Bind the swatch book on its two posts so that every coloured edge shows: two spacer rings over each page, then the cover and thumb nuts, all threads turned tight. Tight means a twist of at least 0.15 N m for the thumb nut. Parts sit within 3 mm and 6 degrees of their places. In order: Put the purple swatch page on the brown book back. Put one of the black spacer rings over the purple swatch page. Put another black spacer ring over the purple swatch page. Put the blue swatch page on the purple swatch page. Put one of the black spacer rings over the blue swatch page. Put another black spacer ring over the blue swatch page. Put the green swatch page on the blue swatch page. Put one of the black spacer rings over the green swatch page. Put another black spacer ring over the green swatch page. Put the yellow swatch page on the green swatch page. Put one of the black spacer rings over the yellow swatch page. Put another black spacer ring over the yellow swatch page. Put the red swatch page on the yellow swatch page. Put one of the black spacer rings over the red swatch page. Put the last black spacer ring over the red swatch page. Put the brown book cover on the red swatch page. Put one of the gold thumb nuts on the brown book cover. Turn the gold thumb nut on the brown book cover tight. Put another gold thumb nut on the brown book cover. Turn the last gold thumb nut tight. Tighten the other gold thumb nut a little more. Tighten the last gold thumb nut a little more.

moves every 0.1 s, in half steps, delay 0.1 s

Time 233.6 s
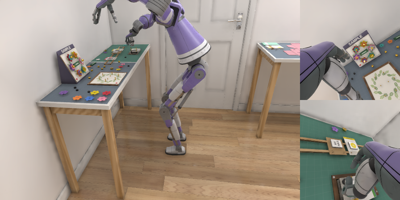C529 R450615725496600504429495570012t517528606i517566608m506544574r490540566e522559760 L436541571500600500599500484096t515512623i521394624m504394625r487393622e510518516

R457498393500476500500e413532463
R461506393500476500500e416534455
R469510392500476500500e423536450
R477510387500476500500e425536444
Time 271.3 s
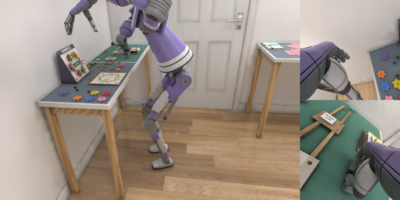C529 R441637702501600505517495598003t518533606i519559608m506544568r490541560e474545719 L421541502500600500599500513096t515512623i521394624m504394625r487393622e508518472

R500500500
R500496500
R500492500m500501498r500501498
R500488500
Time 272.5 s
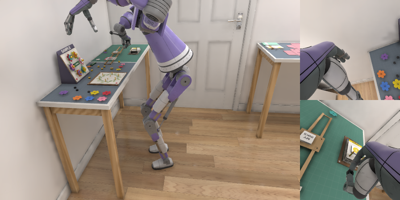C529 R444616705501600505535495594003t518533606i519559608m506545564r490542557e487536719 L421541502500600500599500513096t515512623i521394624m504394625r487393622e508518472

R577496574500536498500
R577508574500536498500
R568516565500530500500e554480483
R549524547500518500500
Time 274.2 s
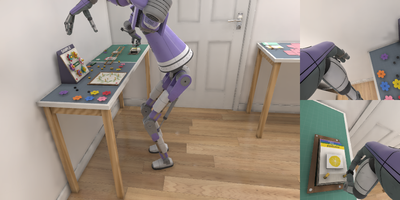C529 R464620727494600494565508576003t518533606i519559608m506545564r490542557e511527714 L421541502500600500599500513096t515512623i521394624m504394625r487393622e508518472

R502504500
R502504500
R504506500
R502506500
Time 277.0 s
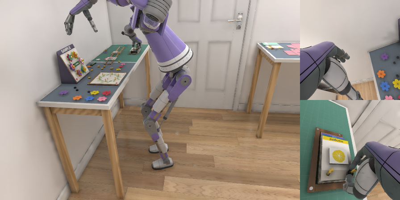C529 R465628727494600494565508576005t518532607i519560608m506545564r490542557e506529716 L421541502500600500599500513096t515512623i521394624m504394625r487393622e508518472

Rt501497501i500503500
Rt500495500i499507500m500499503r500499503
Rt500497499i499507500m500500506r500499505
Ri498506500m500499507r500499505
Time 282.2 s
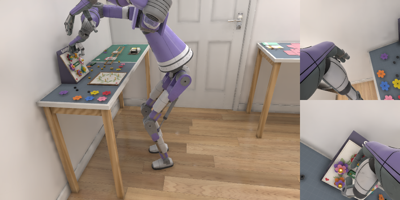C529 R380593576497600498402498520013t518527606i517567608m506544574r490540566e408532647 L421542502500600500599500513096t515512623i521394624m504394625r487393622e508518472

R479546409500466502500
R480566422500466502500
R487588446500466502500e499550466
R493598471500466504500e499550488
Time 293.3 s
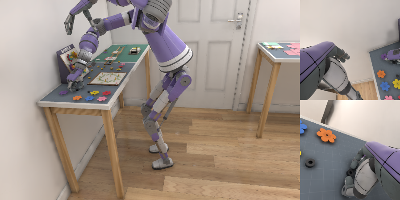C529 R381637541497600497436496423013t518527606i517567608m506544574r490540566e409558629 L421541502500600500599500513096t515512623i521394624m504394625r487393622e508518472

R500502500
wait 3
Rt500505501i501495500
hold
Rt500504500i500495500
Rt500502500i500495500
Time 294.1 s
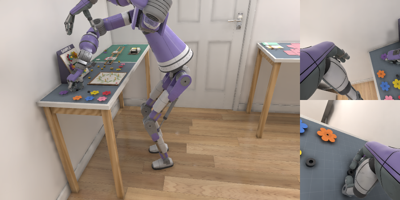C529 R381637541497600497436496423008t517531607i518563608m506544574r490540566e409558629 L421541502500600500599500513096t515512623i521394624m504394625r487393622e508518472

Ri500495500
Rt500502500i501495500
Rt500499499i500499499
Rt501502498i501497498m500500499r500500498
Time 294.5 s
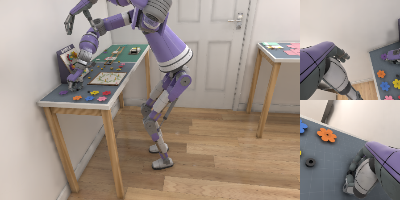C529 R381637541497600496436495423004t517532607i518559609m506544574r490540566e409558629 L421541502500600500599500513096t515512623i521394624m504394625r487393622e508518472

Rt501504498i501495497m500500497r500500497
Rt501505498
Rt500505498i501493497m500500497r500500497
Rt500505498m500500497r500500497
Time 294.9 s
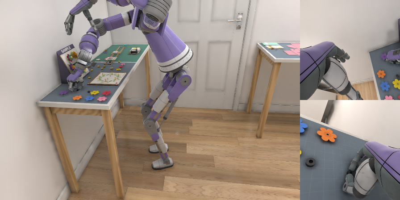C529 R381637541497600497436495423003t518533606i519559608m506544572r490540564e409558629 L421541502500600500599500513096t515512623i521394624m504394625r487393622e508518472

Rm500500497
Rm500500497r500500497
hold
Rm500500497r500501497
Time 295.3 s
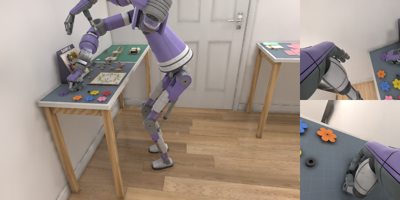C529 R381637541497600497436495423003t518533606i519559608m506544568r490540560e409558629 L421541502500600500599500513096t515512623i521394624m504394625r487393622e508518472

hold
R500500500m500500497r500501498
R500496500
R500492500
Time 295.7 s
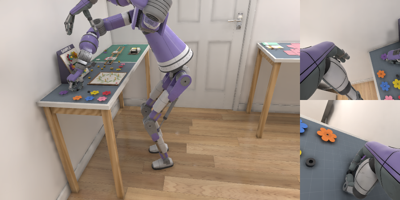C529 R381637541497600497436495423003t518533606i519559608m506544565r490541558e409558629 L421541502500600500599500513096t515512623i521394624m504394625r487393622e508518472

R500488500m500501499r500501499
R500484500
R500476500
R500458502500506500500e495470510
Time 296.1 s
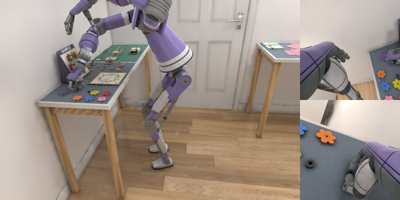C529 R381635541497600497436495423003t518533606i518559608m506545563r490542556e409556629 L421541502500600500599500513096t515512623i521394624m504394625r487393622e508518472

R501434508500514500500e492454515
R502418522500520500500e491446527
R506420543500522500500e492448543
R508434559500522500500e494456556
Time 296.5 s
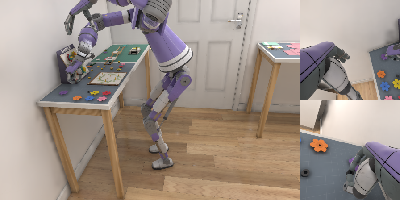C529 R381622543496600496430495429003t518533606i518559608m506545563r490542556e408548633 L421541502500600500599500513096t515512623i521394624m504394625r487393622e508518472

R509448573500522500500e497464564
R510464583500522498500e503472573
R511478590502522498500e507482573
R511486590502522498500e510486575
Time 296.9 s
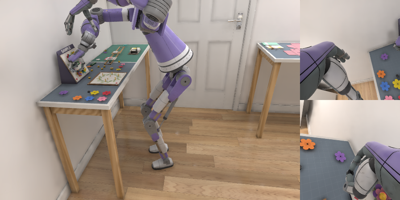C529 R383610558496600497419495441003t518533606i518559608m506545563r490542556e407540646 L421541502500600500599500513096t515512623i521394624m504394625r487393622e508518472

R512490594500522498500e514490576
R512488594500522500500e518490576
R512490594502522500500e521490571
R511490592502522500500e525490569
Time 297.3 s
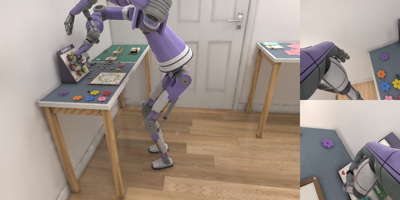C529 R385608575496600497412495453003t518533606i518559608m506545563r490542556e410538663 L421541502500600500599500513096t515512623i521394624m504394625r487393622e508518472

R511490594502522498500
R511488592500522498500
R512490594500522498500
R513488592502522500500e543490567
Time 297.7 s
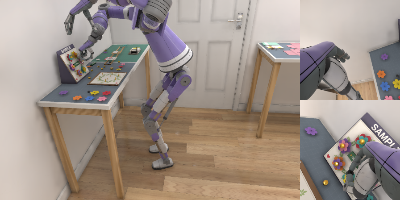C529 R388605597495600498405495470003t518533606i518559608m506545563r490542556e416537678 L421541502500600500599500513096t515512623i521394624m504394625r487393622e508518472

R511488590502522500500
R511490590500522500500
R511490594500522498500
R513488592502522498500
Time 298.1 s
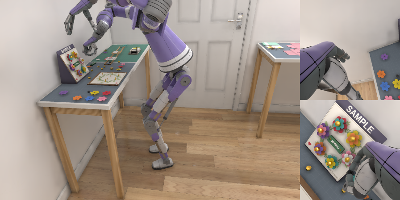C529 R390603616495600499401495485003t518533606i518559608m506545563r490542556e427536693 L421541502500600500599500513096t515512623i521394624m504394625r487393622e508518472

R513488592502522500500e570500559
R509492573502518500500
R503496532
hold
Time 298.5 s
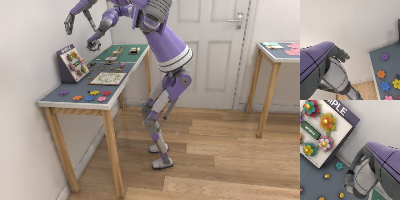C529 R393600634495600500400495500003t518533606i518559608m506545563r490542556e441537706 L421541502500600500599500513096t515512623i521394624m504394625r487393622e508518472

R498500498
R500500500500502500500
hold
hold
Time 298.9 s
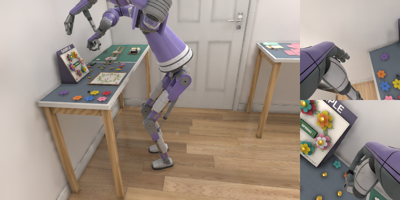C529 R393600635495600500400495502003t518533606i518559608m506545563r490542556e441537706 L421541502500600500599500513096t515512623i521394624m504394625r487393622e508518472

R504496537500508500500
R508490575500518500500
R512488594500522500500
R514488594500522500500
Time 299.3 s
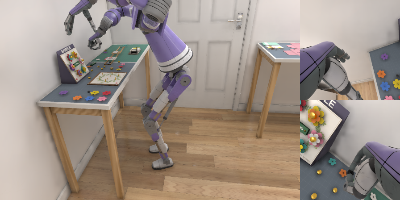C529 R394599643495600500400495508003t518533606i518559608m506545563r490542556e448539710 L421541502500600500599500513096t515512623i521394624m504394625r487393622e508518472

R519490592500522500500
R521492589500522500500
R525494589502522500500
R529498587502522500500e589528511
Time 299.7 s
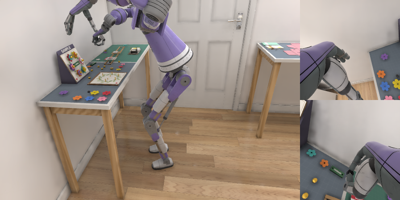C529 R397597662495600501403495524003t518533606i518559608m506545563r490542556e468543718 L421541502500600500599500513096t515512623i521394624m504394625r487393622e508518472

R533500588500522500500e594532506
R538500584500522500500e593534499
R542502581500522500500e589528493
R548506579500522500500
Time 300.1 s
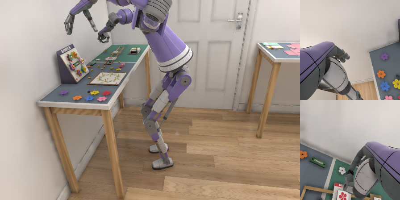C529 R404597681495600501408495539003t518533606i518559608m506545563r490542556e487549719 L421541502500600500599500513096t515512623i521394624m504394625r487393622e508518472

R554506580502524500500
R555508574502522498500
R559512570500522498500
R564514565500522500500e584516466
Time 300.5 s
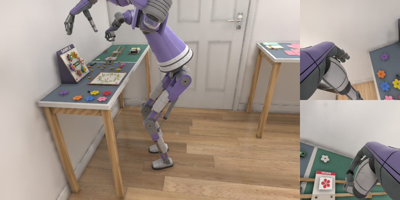C529 R415598697496600503416495553003t518533606i518559608m506545563r490542556e506554716 L421541502500600500599500513096t515512623i521394624m504394625r487393622e508518472

R568516563502524500500e582516462
R570518559502522500500e577510458
R570518559500522500500e571506455
R569520557500522500500e565490458
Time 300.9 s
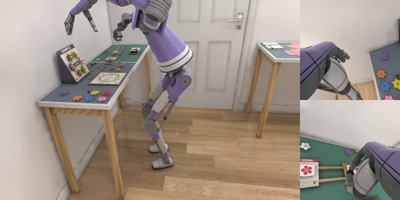C529 R429602711496600504425495566003t518533606i518559608m506545563r490542556e524556708 L421541502500600500599500513096t515512623i521394624m504394625r487393622e508518472

R569522555500522500500e556458466
R571526556500522500500e545430472
R567536553500522500500e530426481
R560544546500522500500e511438491
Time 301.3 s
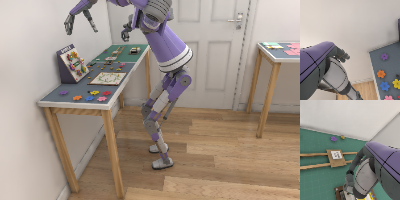C529 R442606721497600504436495576003t518533606i518559608m506545563r490542556e536549700 L421541502500600500599500513096t515512623i521394624m504394625r487393622e508518472

R543552535500516500500e498456502
R524550521500508500500e485476511
R511534509500504498500e487490511
R504514502e495496506
